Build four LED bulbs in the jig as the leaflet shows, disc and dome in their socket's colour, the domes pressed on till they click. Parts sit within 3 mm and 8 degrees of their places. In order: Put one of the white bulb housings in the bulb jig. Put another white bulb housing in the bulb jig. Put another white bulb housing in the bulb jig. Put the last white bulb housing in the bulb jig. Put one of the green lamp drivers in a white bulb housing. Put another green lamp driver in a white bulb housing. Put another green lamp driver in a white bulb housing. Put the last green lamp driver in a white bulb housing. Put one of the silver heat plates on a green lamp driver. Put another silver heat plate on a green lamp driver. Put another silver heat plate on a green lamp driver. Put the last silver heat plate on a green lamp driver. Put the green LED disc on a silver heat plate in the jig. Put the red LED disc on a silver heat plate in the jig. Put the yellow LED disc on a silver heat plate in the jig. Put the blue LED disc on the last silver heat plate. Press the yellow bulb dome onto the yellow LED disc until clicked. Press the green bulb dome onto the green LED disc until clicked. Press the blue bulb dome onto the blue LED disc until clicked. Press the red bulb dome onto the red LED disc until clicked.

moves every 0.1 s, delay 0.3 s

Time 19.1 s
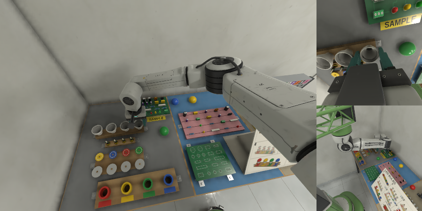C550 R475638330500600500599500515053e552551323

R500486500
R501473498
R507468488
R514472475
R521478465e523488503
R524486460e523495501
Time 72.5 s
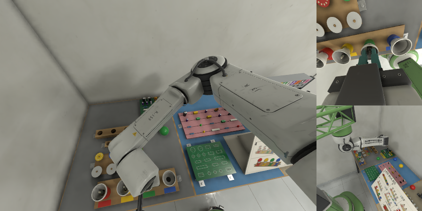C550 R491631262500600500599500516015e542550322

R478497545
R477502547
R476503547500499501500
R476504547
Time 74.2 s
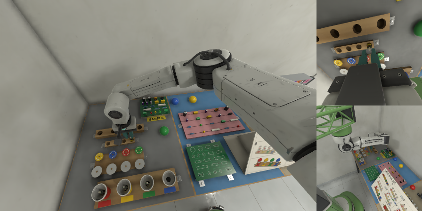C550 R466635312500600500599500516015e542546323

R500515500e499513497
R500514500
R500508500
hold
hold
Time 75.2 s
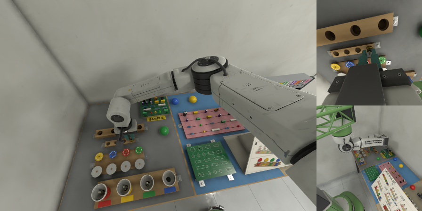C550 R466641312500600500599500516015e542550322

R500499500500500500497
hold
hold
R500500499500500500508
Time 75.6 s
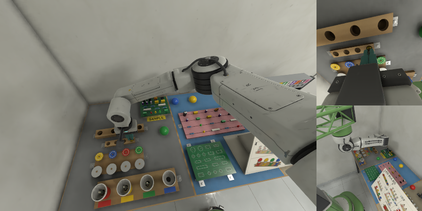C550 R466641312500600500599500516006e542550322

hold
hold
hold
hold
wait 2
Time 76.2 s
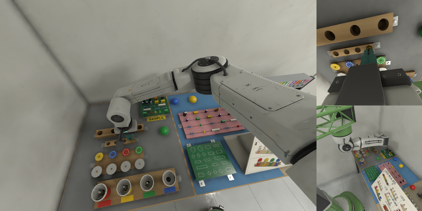C550 R466641312500600500599500516005e542550322

R500490500
R501479499
R507468494
R514463487
R524466477
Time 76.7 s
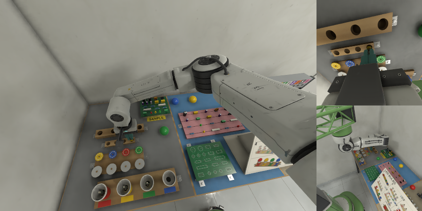C550 R466638312499600500599501516005e542549322

R531473469
R537481464
R538486462
R539489462e523495501
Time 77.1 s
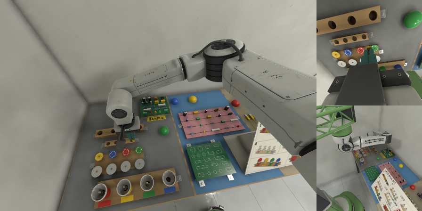C550 R473624305499600500599501516005e548540325

R539492462
R539494461
R539496461
R539498461
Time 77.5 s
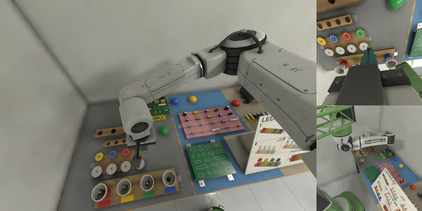C550 R489618289499600500599501516005e558535326

R537501463e509508499
R530505471e506512498
R520507480e503513498
R510505490
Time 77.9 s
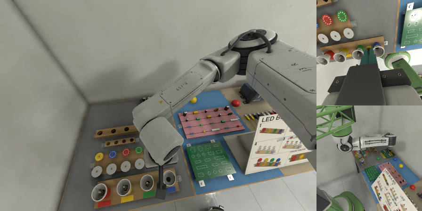C550 R506617273499600500599501516005e565535326

hold
R500500500
hold
hold
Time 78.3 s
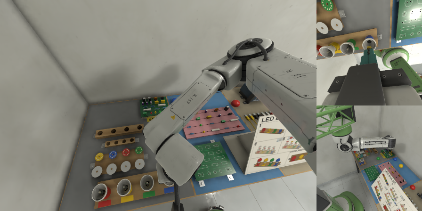C550 R513620266499600500599501516005e567539325

hold
R500508499
R500516499
R500523500
R500526500
R500525500
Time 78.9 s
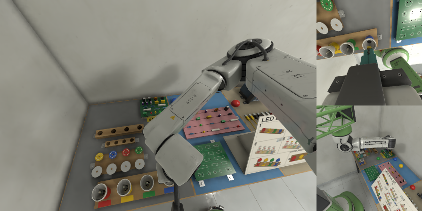C550 R513620266499600500599501516005e566540325

R500520500
R500511500
hold
hold
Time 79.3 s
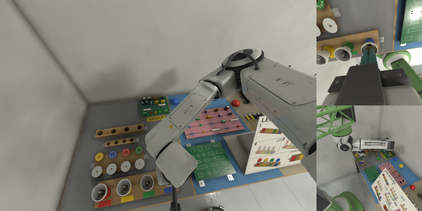C550 R513631266500600500599500516005e566547324

R500500500500501499510
hold
R500500500500500500500
hold
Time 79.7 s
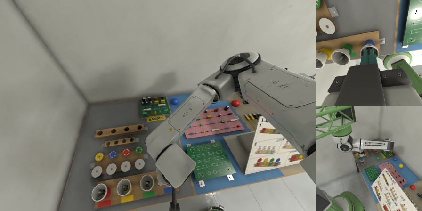C550 R513634265500600500599500516005e566548324

hold
hold
hold
hold
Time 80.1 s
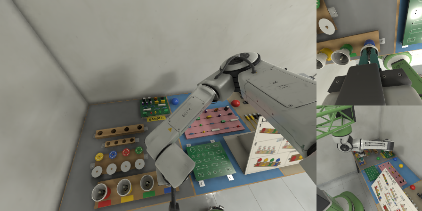C550 R513634266500600500599500516015e565548324

R500491500
R498482500
R484479502e488492502
R467483503500500500540
R453490504
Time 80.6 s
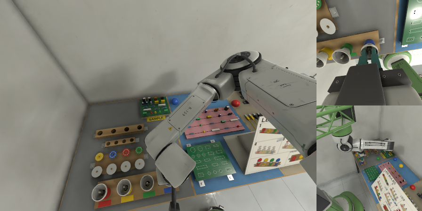C550 R513632266500600500599500516015e565548324

R446496505
R444501506
R444504506
R444506506
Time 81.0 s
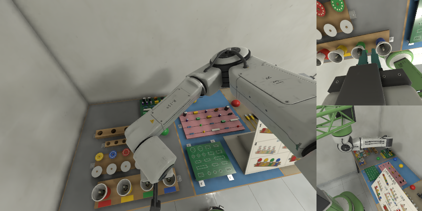C550 R498626267500600500599500516016e556545325

R444507506e461509488
R445508505e462510486
R445509505e462509484
R445511506
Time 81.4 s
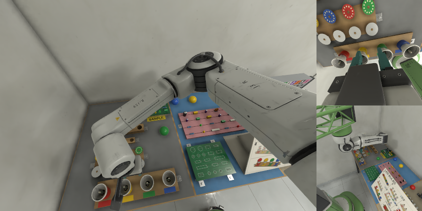C550 R474628270501600500599499516052e537547322

R445514506
R446517506
R451520506
R465522504
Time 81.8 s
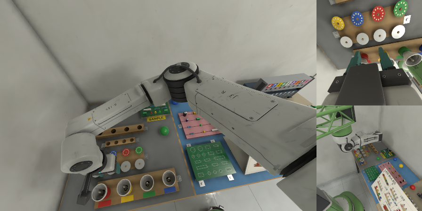C550 R450632272501600500599499516055e520551315

R479521503
R491514502
R497505501
hold
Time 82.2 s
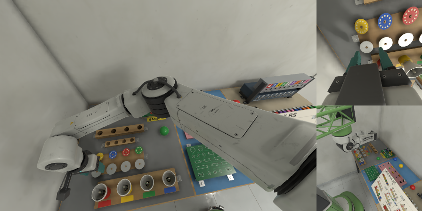C550 R433641274501600499599499516055e506555305

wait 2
R501505500
R500510499
R500512499
R500511500
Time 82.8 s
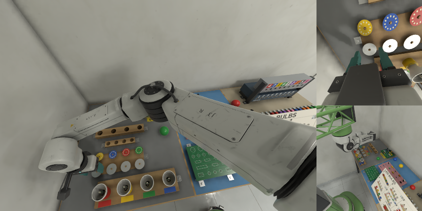C550 R431643274500600500599500516055e504557303

R500507500
hold
hold
R501499500500500500489
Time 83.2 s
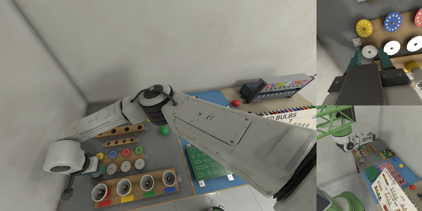C550 R431648274500600500599500516055e503560301

hold
hold
hold
hold
hold
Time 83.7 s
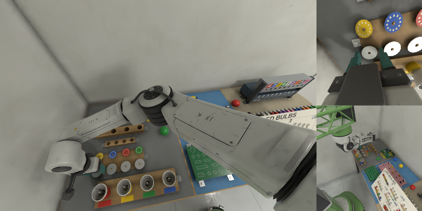C550 R431648274500600500599500516055e503560301

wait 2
R500492500
R500483499
R502473497
R506467492
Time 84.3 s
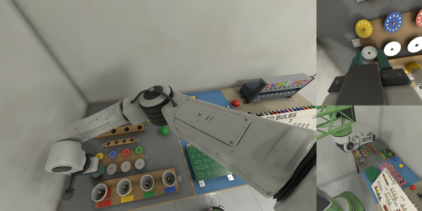C550 R431648274500600500599500516046e503560301

R514465483
R521469473e507487510
R526478468e506493507
R527486466e504496504
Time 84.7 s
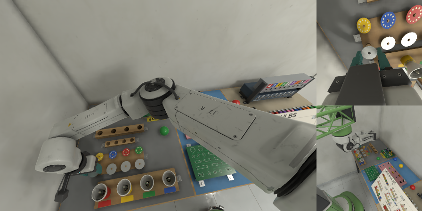C550 R432638273500600500599500516046e504554304

R523494472e502498502
R516499480e501502500
R509501490
R503500496
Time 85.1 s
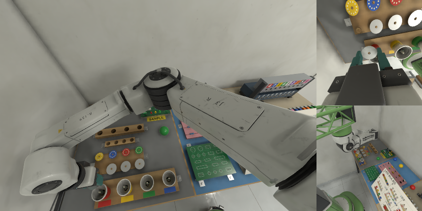C550 R442628260500600500599500516046e507550308

hold
hold
R500500500
hold
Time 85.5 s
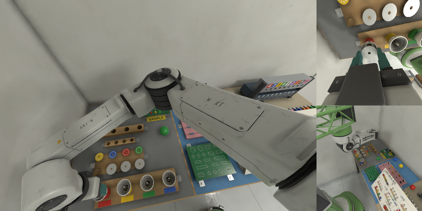C550 R446628255500600500599500516046e507550308

hold
R500503500
R500507500
R500509499500499500500
R500508499
R500505500
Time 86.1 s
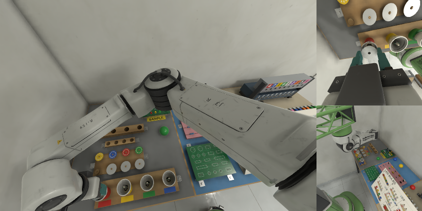C550 R446629255500600500599500516046e507551307

hold
hold
hold
R501499500500500500509
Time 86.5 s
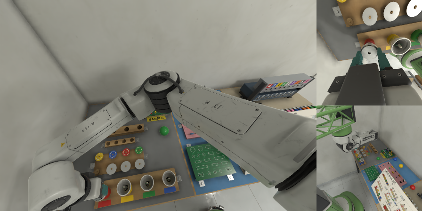C550 R446632254500600500599500517046e507552307

hold
hold
hold
hold
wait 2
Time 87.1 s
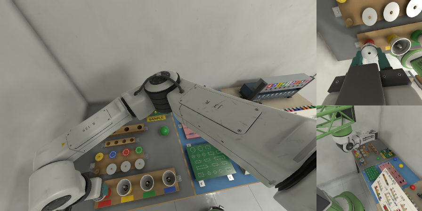C550 R447632255500600500599500517049e507552307

hold
R500494499
R500489501
R500490511
R501495523
R501505534
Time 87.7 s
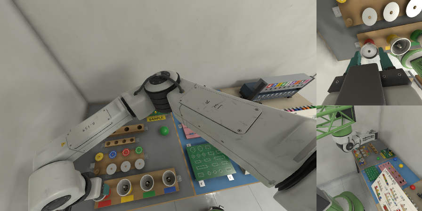C550 R447631254500600500599500517055e507552307

R501515538
R501524537
R501528532
R502526520
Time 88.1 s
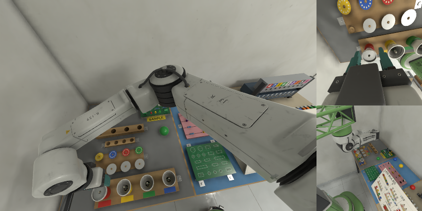C550 R447629263500600500599500517055e511550310

R501520509
R500511503
hold
R500500500
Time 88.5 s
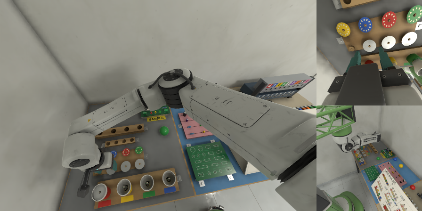C550 R447640276500600500599500517055e517555312

hold
hold
R500504500500501500500
R500509500
R500512499
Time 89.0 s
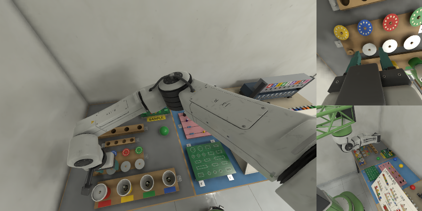C550 R447643277500600500599500517055e517556312

R500511499
R500507499
hold
hold
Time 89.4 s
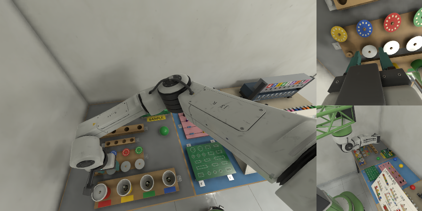C550 R447647277500600500599500516055e517558311

R501500500500500500489
hold
hold
hold
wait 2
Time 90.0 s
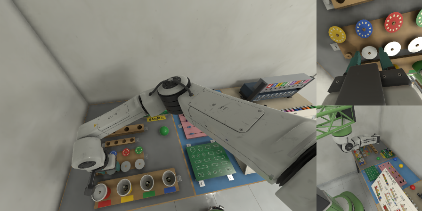C550 R447648277500600500599500516055e516559310

hold
hold
R500492500
R500482500
R504471497e505487508
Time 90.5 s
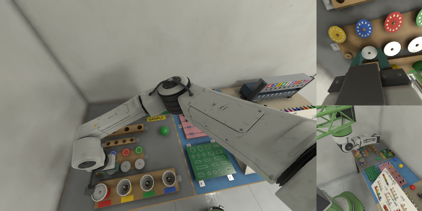C550 R447648277500600500599500516046e516559310

R509464492e508484510
R519464483
R529469475
R537479469
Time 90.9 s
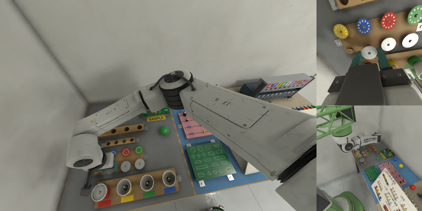C550 R448639276500600500599500516046e517555312

R538487469500500500500
R531496474
R522500481
R512502489
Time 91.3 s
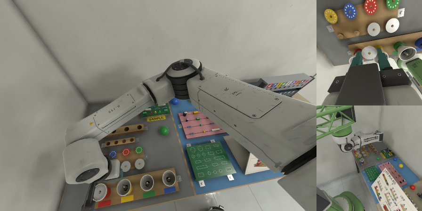C550 R461628265500600500599500516046e522549316

hold
hold
hold
hold
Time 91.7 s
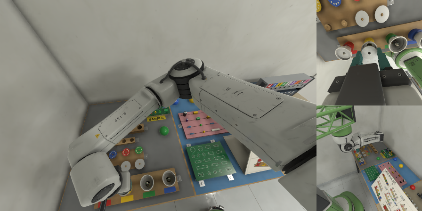C550 R469628258500600500599500516046e524549317

R500503500
R500507500
R500509500
R500508500
hold
R500501499
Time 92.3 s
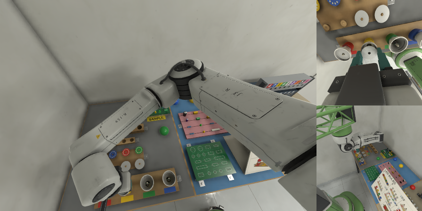C550 R469629258500600500599500516046e524550317

hold
hold
R500500500500500500509
hold
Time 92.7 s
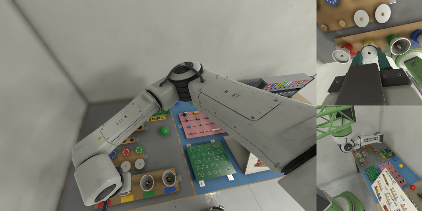C550 R469632258500600500599500516046e524551316

hold
hold
hold
hold
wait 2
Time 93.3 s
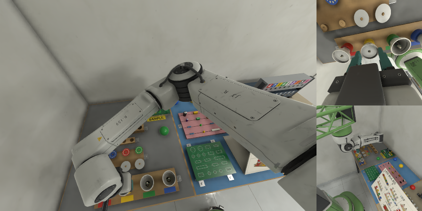C550 R469632258500600500599500516055e524551316

R500493500e501498501
R500488502e502496502
R498490511e506494504
R495496522e510495505
R492505532
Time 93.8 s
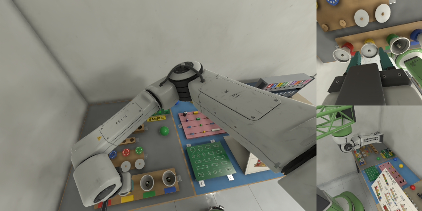C550 R469630258500600500599500516055e524551316

R490515537
R491524536
R493528530
R495526519
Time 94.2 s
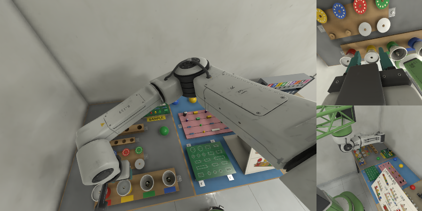C550 R466630268500600500599500516055e527549319

R498520509
R499511502
hold
R500500500
